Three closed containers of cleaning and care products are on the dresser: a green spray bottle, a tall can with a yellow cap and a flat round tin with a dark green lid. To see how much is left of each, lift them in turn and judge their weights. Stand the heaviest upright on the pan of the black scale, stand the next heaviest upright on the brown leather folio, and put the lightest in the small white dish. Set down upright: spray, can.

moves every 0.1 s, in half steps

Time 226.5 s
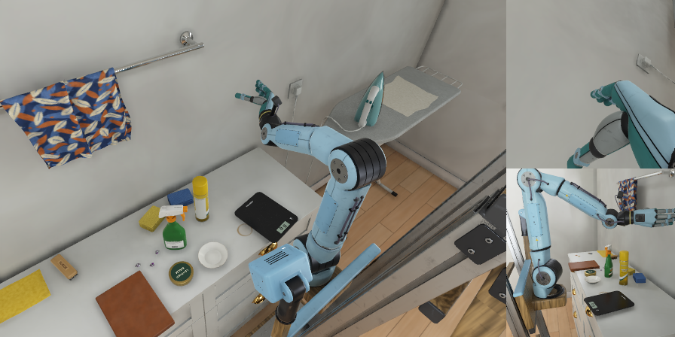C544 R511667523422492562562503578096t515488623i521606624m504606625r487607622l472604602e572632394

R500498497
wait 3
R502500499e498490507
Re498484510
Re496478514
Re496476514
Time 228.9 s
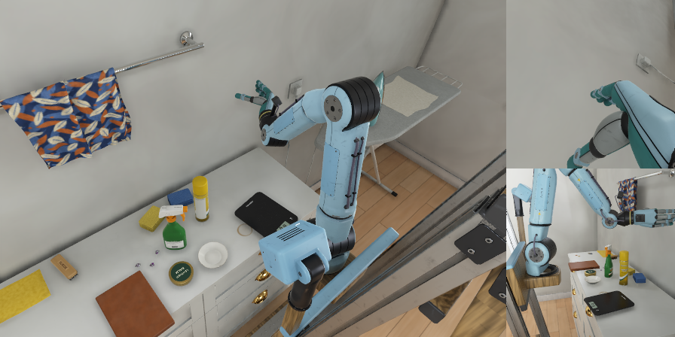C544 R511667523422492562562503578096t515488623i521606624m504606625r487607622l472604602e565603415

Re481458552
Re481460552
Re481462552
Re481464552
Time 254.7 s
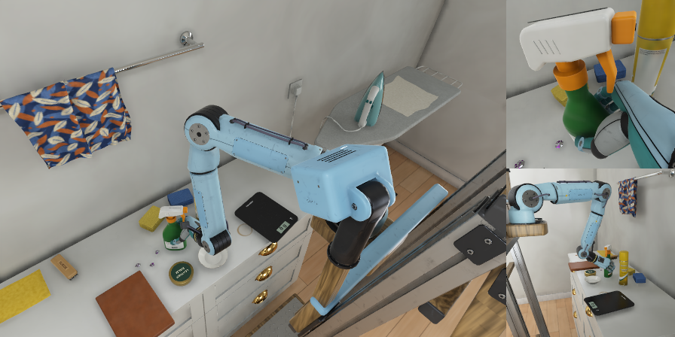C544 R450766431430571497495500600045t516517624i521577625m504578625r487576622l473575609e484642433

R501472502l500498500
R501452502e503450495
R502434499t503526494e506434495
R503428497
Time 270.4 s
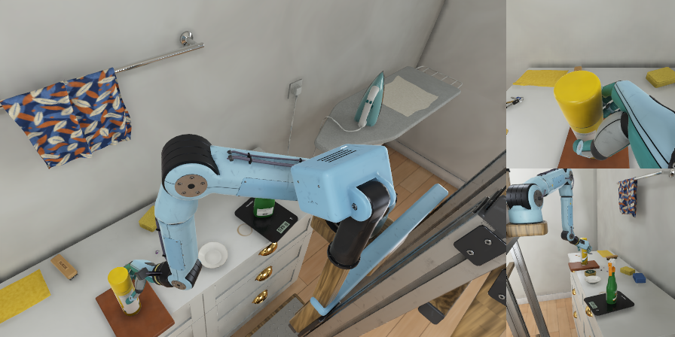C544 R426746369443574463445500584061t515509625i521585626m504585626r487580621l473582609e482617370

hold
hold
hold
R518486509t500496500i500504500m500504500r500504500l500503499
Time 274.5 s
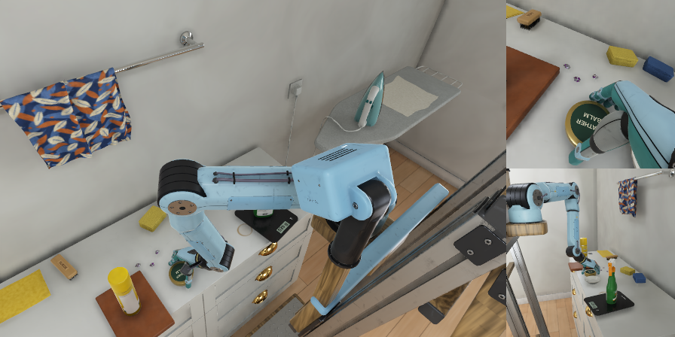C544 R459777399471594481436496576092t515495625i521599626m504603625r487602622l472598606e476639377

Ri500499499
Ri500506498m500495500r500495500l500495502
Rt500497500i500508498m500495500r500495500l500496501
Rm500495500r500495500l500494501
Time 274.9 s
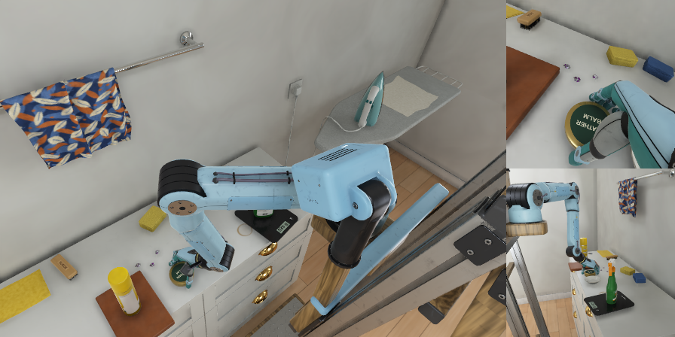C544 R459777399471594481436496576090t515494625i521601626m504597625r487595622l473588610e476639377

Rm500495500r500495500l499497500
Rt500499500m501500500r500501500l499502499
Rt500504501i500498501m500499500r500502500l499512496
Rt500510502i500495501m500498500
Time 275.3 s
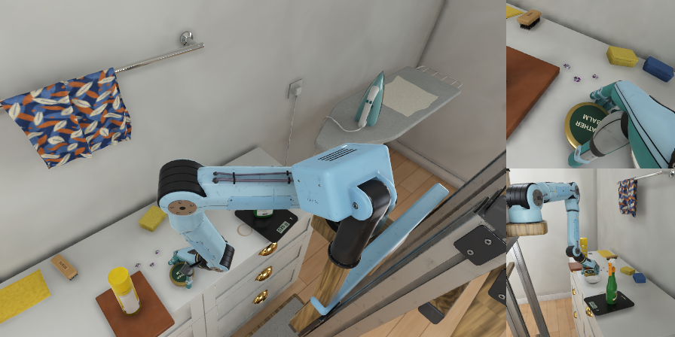C544 R459777399471594481436496576090t515494625i521602625m504595625r487595622l473588609e476639377

Rt500513502i500494502m500497500
hold
R500496500t500508501i500497501m500494500r500499500
R500480500m500492500l499502499
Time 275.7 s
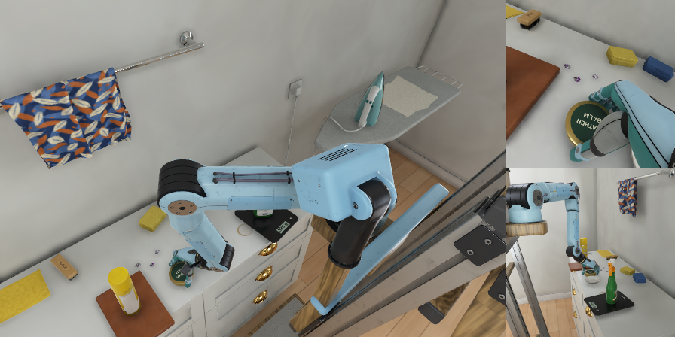C544 R459777399471594481436496576083t515499626i521598627m504597625r487594622l473593608e476639377

R501462502
R503444500t499506501
R503434500t499507501
R502436499e514440491
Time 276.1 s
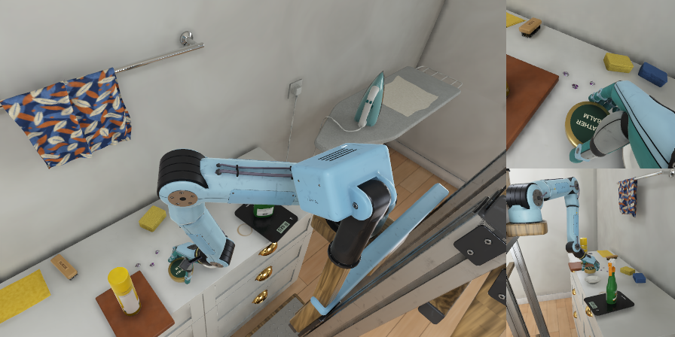C544 R459769399471594481436496576083t515498626i521597627m504596625r487594622l473591608e477632377

R500446500e512444493
R502466499
R503480500
hold
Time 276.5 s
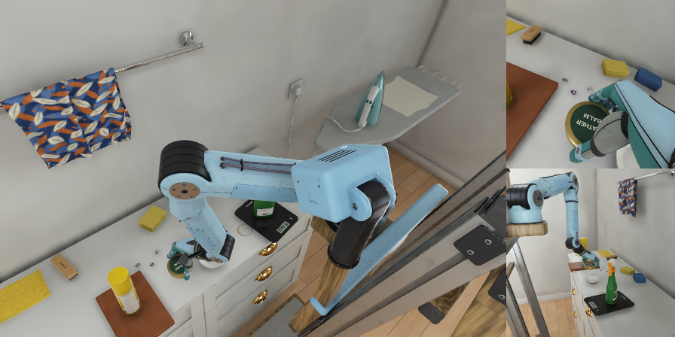C544 R459763399471594481436496577083t515498626i521597627m504596625r487594622l473591608e478625376

hold
hold
R509480505500506500500
R521460513500512500500
R549448535500520500500
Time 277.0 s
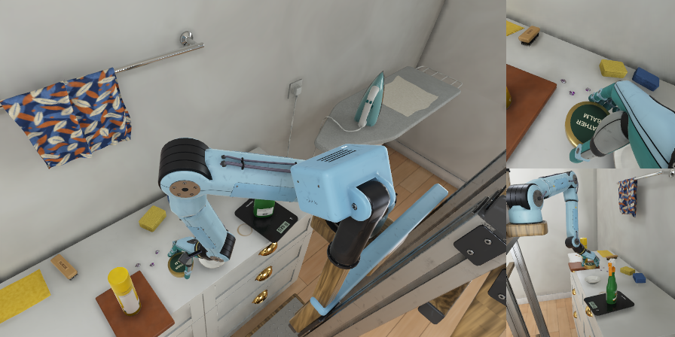C544 R460761400471594482438496578083t515498626i521597627m504596625r487594622l473591608e479623376

R576450554500526500500
R601470572502530499500e499494537
R610494577500532500500e489522543
R601524569500528500500
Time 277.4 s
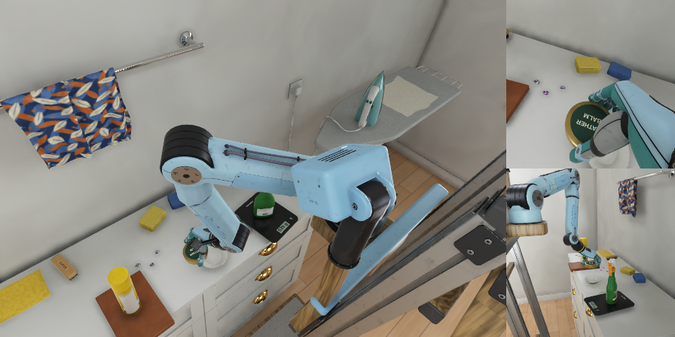C544 R473755410468594487450496587083t515498626i521597627m504596625r487594622l473591608e479620381

R584546558500524500500
R556556537500516500500
R532554520
R515538509
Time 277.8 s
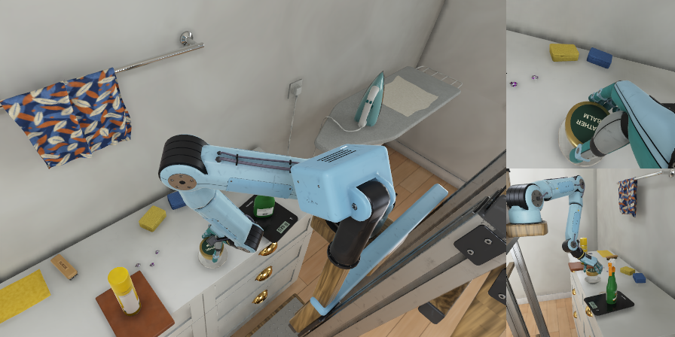C544 R484763418467594490460496592083t515498626i521597627m504596625r487594622l473591608e476632387

hold
hold
hold
hold
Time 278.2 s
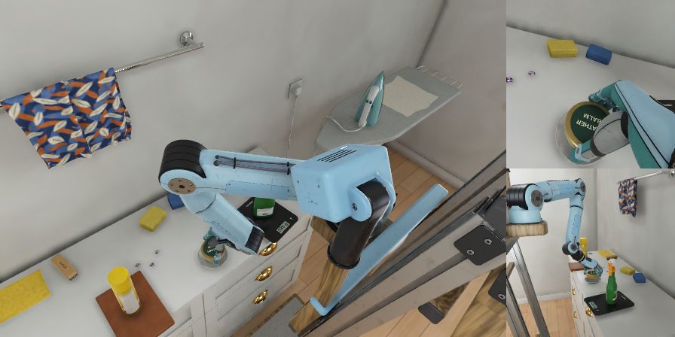C544 R484766418467594490460496592083t515498626i521597627m504596625r487594622l473592608e476635388

R502510499
R502520499
R502526499
R500524500
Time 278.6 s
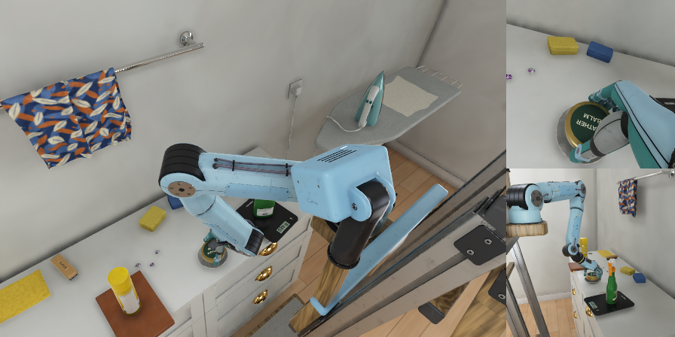C544 R484769418467594490460496592083t515498626i521597627m504596625r487594622l473592608e475638388

R500522500
R502520499t500505501m501495500l500502499
Rt500502500i500499500m500498500l500501500
R502506499t500499500i500501500m500501500
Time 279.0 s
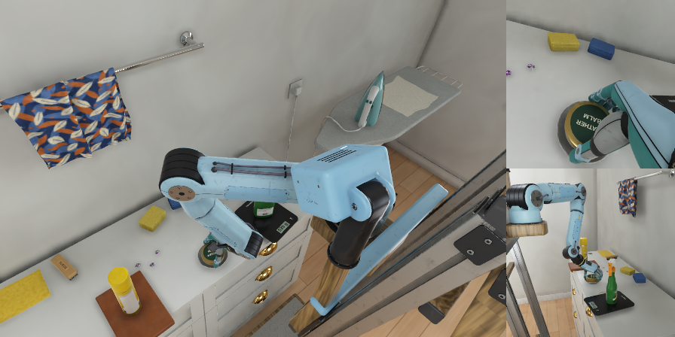C544 R484772418467594490460496592084t515497625i521597627m504596625r487594622l473592608e475642388

Rr500501500
hold
Ri500499500
hold
Ri500498500
Rt500502500
R503486500t500499500i500501500m500503500r500503500l500502499
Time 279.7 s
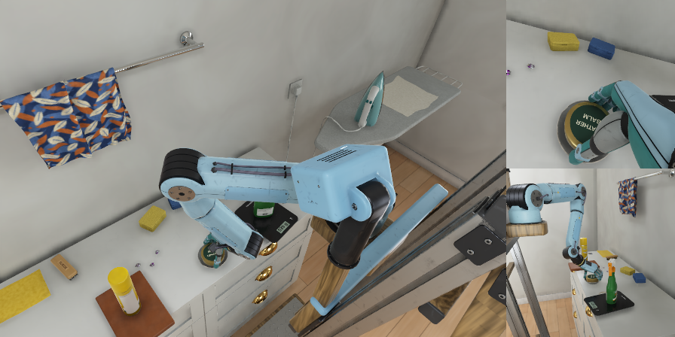C544 R484773418467594490460496592085t515496625i521596627m504597625r487595622l473593608e475642388

R503466500t500497499i500503500m500504500r500504500l500503499e501466492
R509436505t500499500i500501500m500501500r500502500l500502499
R522410511500496500500t500496499i500503499m500505500r500506500l500504498
R521388513500494500500t500495499i500505499m500506500r500508500l500506497
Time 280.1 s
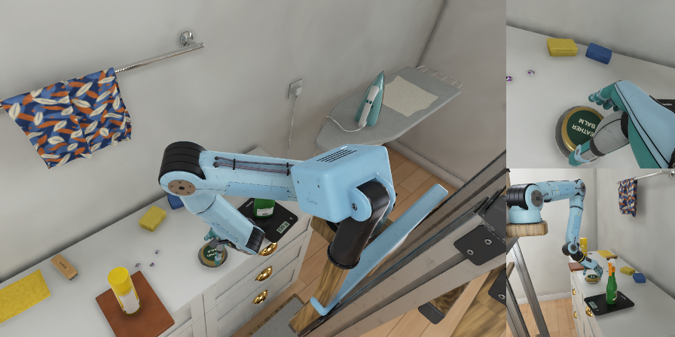C544 R485765419467594490460496592090t515494625i521597627m504600625r487599622l473596607e476634388

R503376510500492500500t500495499i500508498m500506500r500508500l499507496
R474376500500492500500t500496499l499506497e543352493
R452384495500492500500i500503499
R446402490i500502499l500502499
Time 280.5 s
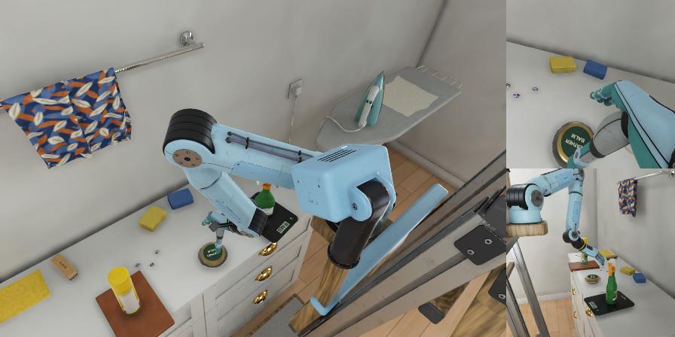C544 R483745420468594489456496590096t515488623i521603625m504606625r487607622l472604602e481612388

R451424491500496500500
R467448491
hold
hold
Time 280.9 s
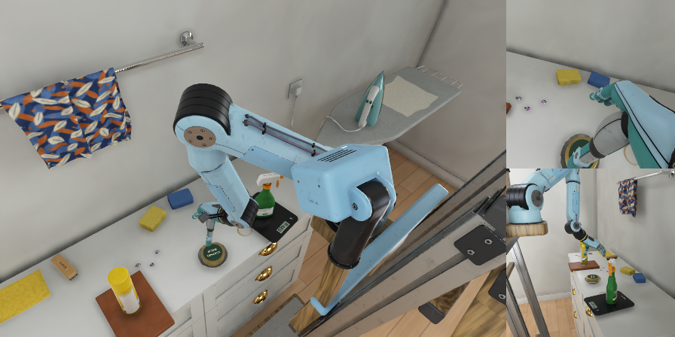C544 R477735418468594488454496589096t515488623i521601626m504606625r487607622l472604602e488598386

R497496500
R500498500
hold
hold
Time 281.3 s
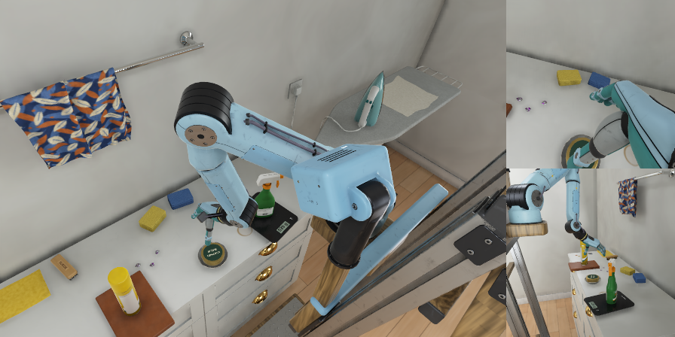C544 R476735418468594488454496589096t515488623i521601626m504606625r487607622l472604602e488598386

hold
hold
hold
hold
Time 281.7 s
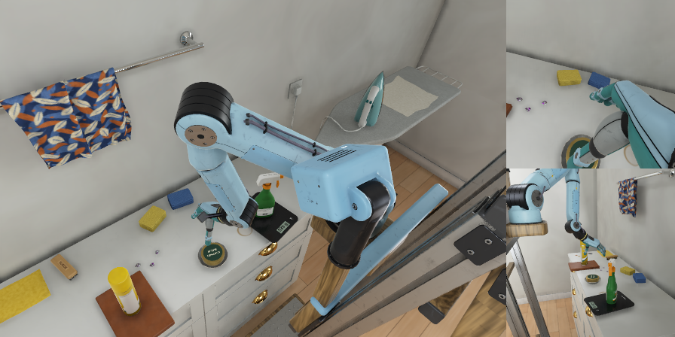C544 R476735418468594488454496589096t515488623i521601626m504606625r487607622l472604602e488598386

done
